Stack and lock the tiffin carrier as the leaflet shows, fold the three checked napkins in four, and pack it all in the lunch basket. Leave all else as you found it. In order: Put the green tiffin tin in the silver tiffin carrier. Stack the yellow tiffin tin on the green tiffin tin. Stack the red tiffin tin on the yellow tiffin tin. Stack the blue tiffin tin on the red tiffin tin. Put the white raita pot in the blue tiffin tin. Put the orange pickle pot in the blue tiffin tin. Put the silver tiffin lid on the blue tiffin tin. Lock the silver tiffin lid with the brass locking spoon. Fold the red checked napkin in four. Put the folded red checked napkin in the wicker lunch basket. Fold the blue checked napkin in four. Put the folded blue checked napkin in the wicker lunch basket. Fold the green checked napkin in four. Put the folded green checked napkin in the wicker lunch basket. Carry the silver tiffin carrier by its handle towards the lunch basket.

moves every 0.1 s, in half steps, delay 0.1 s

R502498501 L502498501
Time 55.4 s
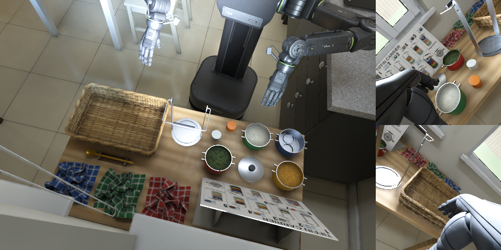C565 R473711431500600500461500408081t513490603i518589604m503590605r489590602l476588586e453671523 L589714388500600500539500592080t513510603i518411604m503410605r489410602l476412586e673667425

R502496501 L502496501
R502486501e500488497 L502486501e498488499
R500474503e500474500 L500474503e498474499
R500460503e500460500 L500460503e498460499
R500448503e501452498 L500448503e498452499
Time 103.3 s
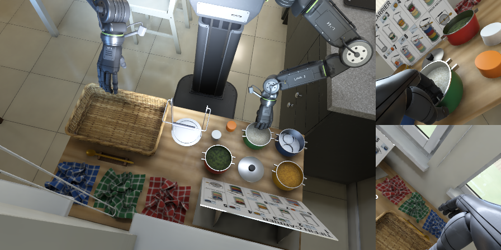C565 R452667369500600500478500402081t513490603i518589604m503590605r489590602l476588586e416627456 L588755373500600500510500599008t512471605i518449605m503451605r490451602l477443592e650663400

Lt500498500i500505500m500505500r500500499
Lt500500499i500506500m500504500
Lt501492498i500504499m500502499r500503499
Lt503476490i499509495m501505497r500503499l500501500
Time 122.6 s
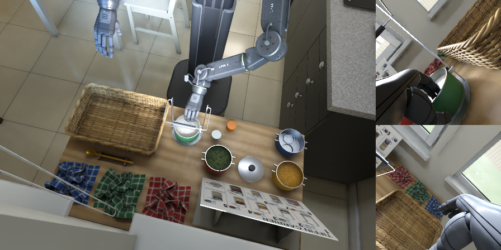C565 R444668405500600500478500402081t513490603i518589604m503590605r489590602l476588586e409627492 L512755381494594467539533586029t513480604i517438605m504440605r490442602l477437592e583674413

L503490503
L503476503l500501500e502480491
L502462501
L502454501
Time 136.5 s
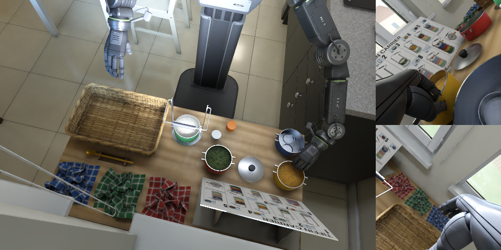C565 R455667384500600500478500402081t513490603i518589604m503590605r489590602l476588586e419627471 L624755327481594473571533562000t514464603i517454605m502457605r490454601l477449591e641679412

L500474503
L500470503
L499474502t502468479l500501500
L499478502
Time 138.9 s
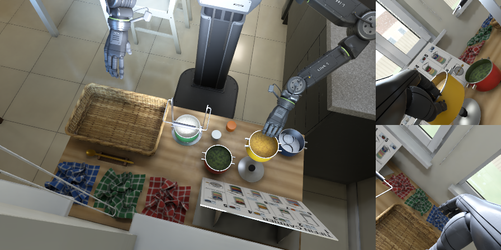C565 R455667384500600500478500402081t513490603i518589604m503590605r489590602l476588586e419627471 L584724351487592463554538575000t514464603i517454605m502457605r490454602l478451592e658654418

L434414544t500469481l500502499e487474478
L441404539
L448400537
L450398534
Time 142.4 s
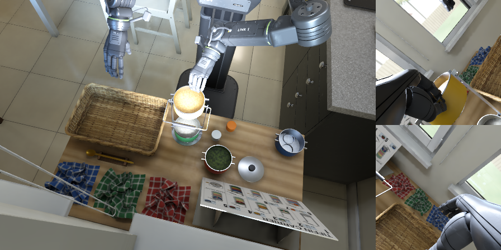C565 R455668384500600500478500402081t513490603i518589604m503590605r489590602l476588586e419627471 L514695381487592463553538576000t513464603i517454605m502457605r489453602l478453591e590623387

hold
L502496501t499471483m502512492r501506497
hold
L504496501496502502500
L507500501495504506500
L510502501494508508500
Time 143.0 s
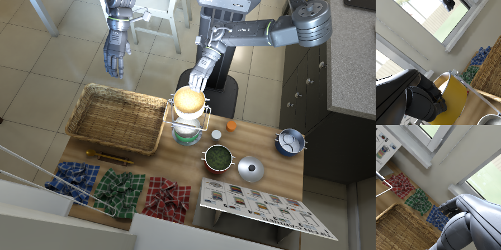C565 R455668384500600500478500402081t513490603i518589604m503590605r489590602l476588586e419627471 L514695381487592462553539575000t513464603i517454605m503457605r490454602l478453591e590623387

L510504501494510510500
L510504501494508508500
L507506501
L503510503497502503500
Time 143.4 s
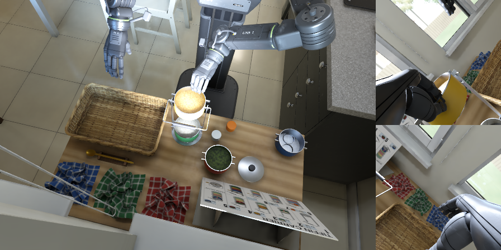C565 R455668384500600500478500402081t513490603i518589604m503590605r489590602l476588586e419627471 L515696380481590461555543572000t513464603i517454605m503457605r490454602l478453591e593625387

L503516503
L503522503
L503524503497500500500e490518497
L503522503496500502500e486518498
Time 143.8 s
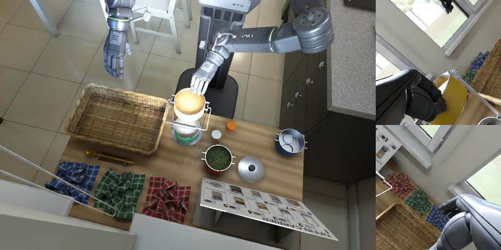C565 R455668384500600500478500402081t513490603i518589604m503590605r489590602l476588586e419627471 L515700380480590460555544571000t513464603i517454605m503457605r490454602l478453591e593628386

L503522503
L503522503
L503522503497500500500
L503520503
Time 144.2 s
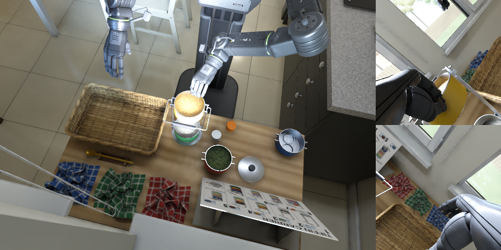C565 R455668384500600500478500402081t513490603i518589604m503590605r489590602l476588586e419627471 L515704380479589459555545571000t513464603i517454605m503457605r490454602l478453591e591631386

L503516503
L503510503
hold
L502500501
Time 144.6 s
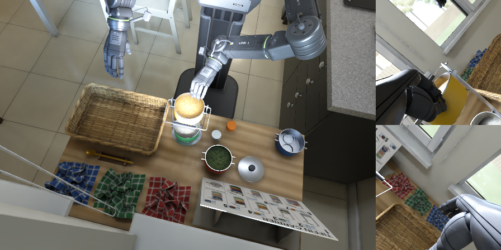C565 R455668384500600500478500402081t513490603i518589604m503590605r489590602l476588586e419627471 L515707380480589459555545570000t513464603i517454605m503457605r490454602l478453591e591634385

hold
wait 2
L503510503e504518498
L503526503e507544498
L503546503
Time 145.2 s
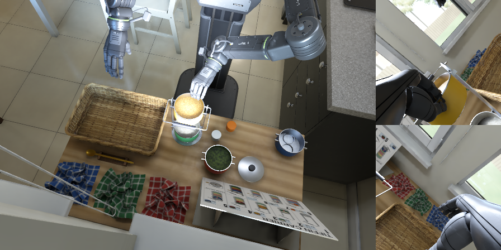C565 R455668384500600500478500402081t513490603i518589604m503590605r489590602l476588586e419627471 L515708380480589459555545570000t513464603i517454605m503457605r490454602l478453591e591635385

L504562501e507574501
L503570503e515590504
L503574503e525604511
L503574503e530608517
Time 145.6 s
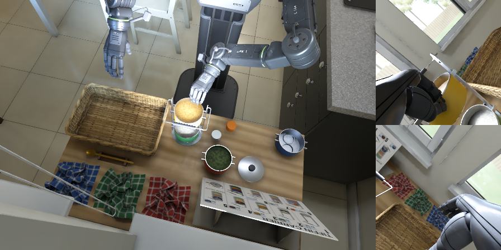C565 R455668384500600500478500402081t513490603i518589604m503590605r489590602l476588586e419627471 L515718380480589459555545570000t513465603i517454605m503457605r490454602l478453591e592647385

L503576503e530604523
L503574503e525594526
L503568503e521582528
L503550503e516562524
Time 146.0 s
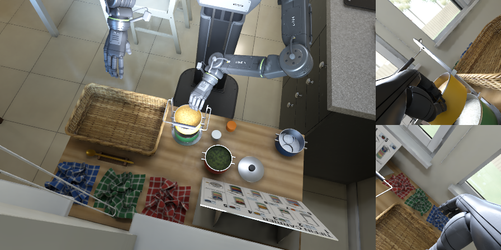C565 R455668384500600500478500402081t513490603i518589604m503590605r489590602l476588586e419627471 L515732380480589459555545571000t513465603i517454605m503457605r490454602l478453591e597665388

L503532503e513542519
L503518503e510530513
L503514503e510526513
L503510503e511524512
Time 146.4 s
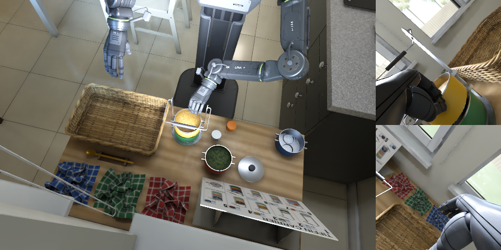C565 R455668384500600500478500402081t513490603i518589604m503590605r489590602l476588586e419627471 L515739380480589459555545570000t513465603i517454605m503457605r490454602l478453591e599674392

L502506501e509520511
hold
L502500501
hold
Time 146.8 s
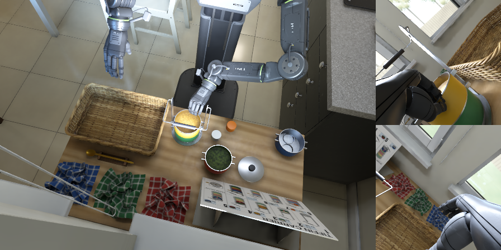C565 R455668384500600500478500402081t513490603i518589604m503590605r489590602l476588586e419627471 L515741380480589459555545570000t513464603i517454605m503457605r490454602l478453591e601678394

hold
L502500501t499484493i499513494m501506497r500503499
Lt500501500i500501500m500501500r500501500
Li501499500m500499500r500499500l500499500
Lt500501500i501499500m500499500r500498500l500498500
Lt500501499i500499499m500498499r500497500l500497500
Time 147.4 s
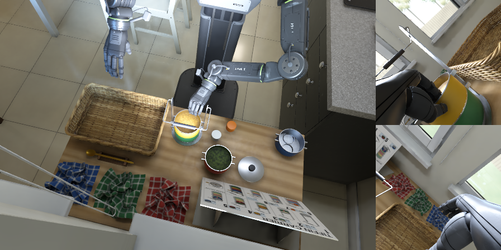C565 R455668384500600500478500402081t513490603i518589604m503590605r489590602l476588586e419627471 L515741380480589458555545570001t513467603i517452606m503455606r489452602l478452591e601678394

Lt500502500i500498500m500497500r500497500l500496500
Lt499509501i500491500m500490500r500492500l500492501
Lt499515501i501488500m500488500r500491500l500490501
Lt500512501i500492500l499492500
Lt500505500i500497500m500495500l499496500
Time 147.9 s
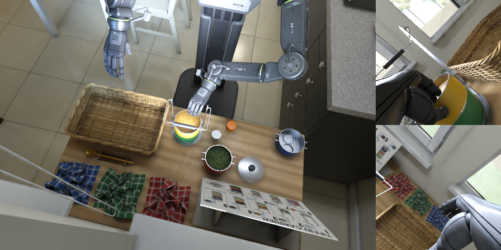C565 R455668384500600500478500402081t513490603i518589604m503590605r489590602l476588586e419627471 L515741380480589458555546570021t512478604i517442605m503444605r489443602l478442592e601678394

hold
Lr500499500
L504490501
L504476501
L502462501
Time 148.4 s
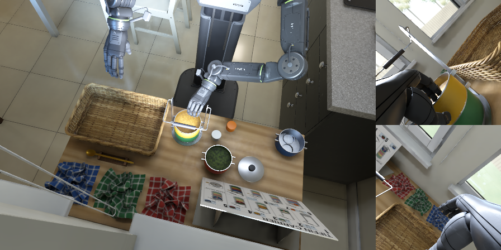C565 R455668384500600500478500402081t513490603i518589604m503590605r489590602l476588586e419627471 L515741380480589458555546570026t513480604i517441605m503441605r489441602l477439592e601678394

L502456501
L502462501
hold
hold
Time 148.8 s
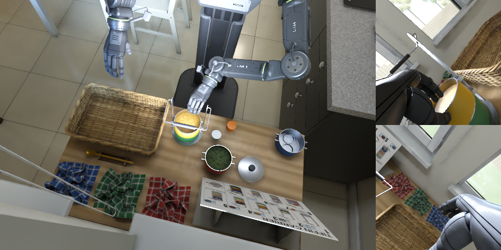C565 R455668384500600500478500402081t513490603i518589604m503590605r489590602l476588586e419627471 L515735380480589458555546570026t513480604i517441605m503441605r489441602l477439592e602675393

L502496501
hold
hold
L512494505e505490497
L523488507
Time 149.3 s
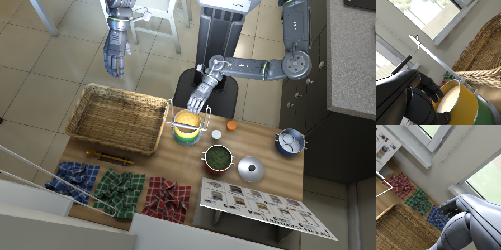C565 R455668384500600500478500402081t513490603i518589604m503590605r489590602l476588586e419627471 L515733380480589458555546570026t513480604i517441605m503441605r489441602l477439592e603675392

L540482508
L555482507501498498500e556494505
L572488495504496498500e576496512
L586496481508492496500
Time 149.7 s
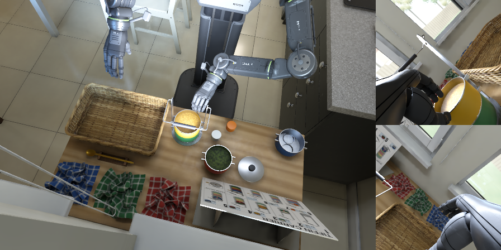C565 R455668384500600500478500402081t513490603i518589604m503590605r489590602l476588586e419627471 L520731381480589458555545570026t513480604i517441605m503441605r489441602l477439592e608672392

L593502471510490495500
L595506465511488493500
L590510458514488493500e569466514
L584514450514488493500e558464512
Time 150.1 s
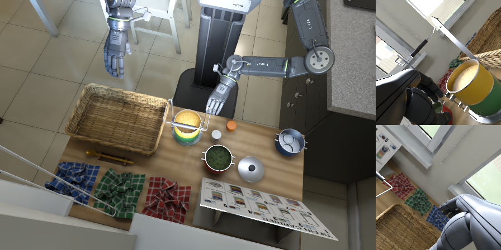C565 R455667384500600500478500402081t513490603i518589604m503590605r489590602l476588586e419627471 L536731377484591462552540575026t513480604i517441605m503441605r489441602l477439592e623670395

L566520438e540470508
L547526429505494497500
L523530423
L506532421
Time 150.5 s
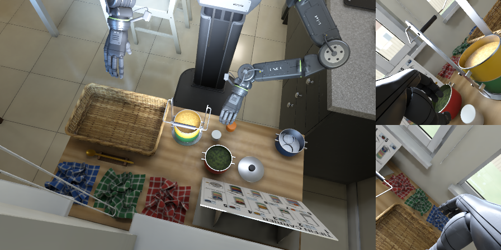C565 R455667384500600500478500402081t513490603i518589604m503590605r489590602l476588586e419627471 L548735367489594467549534580026t513480604i517441605m503441605r489441602l477439592e631665397

L493534421e469506487
L488532424e460508485
L489526436
L492520451
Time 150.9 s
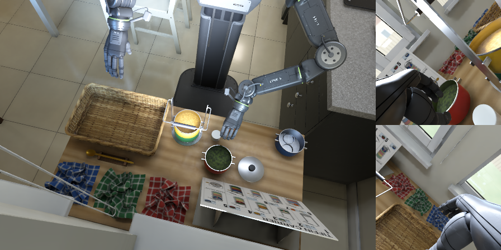C565 R455667384500600500478500402081t513490603i518589604m503590605r489590602l476588586e419627471 L548741353490594468549533581026t513480604i517441605m503441605r489441602l477439592e627666395

L496512471
hold
hold
hold
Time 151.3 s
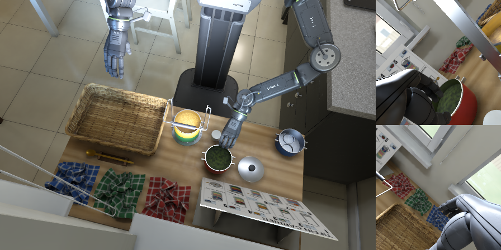C565 R455668384500600500478500402081t513490603i518589604m503590605r489590602l476588586e419627471 L547744346490594468549533581026t513480604i517441605m503441605r489441602l477439592e624667394

L500498503
hold
L500502503
L502508501
L502516501
L502524501
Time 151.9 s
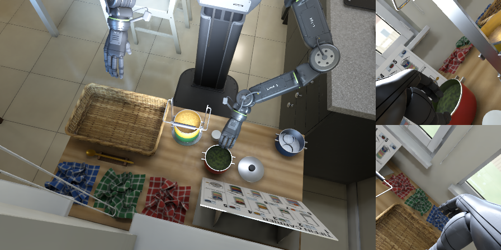C565 R455667384500600500478500402081t513490603i518589604m503590605r489590602l476588586e419627471 L547745346490594468549533581026t513480604i517441605m503441605r489441602l477439592e623668395

L502528501500502500500
L502532501
L503532503
L500532503e485518503
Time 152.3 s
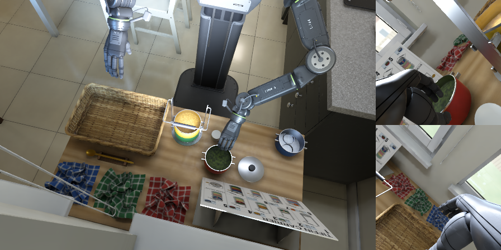C565 R455667384500600500478500402081t513490603i518589604m503590605r489590602l476588586e419627471 L547750346489594468549533581026t513480604i517441605m503441605r489441602l477439592e622671395

L500530503
L502524501
L502516501
hold
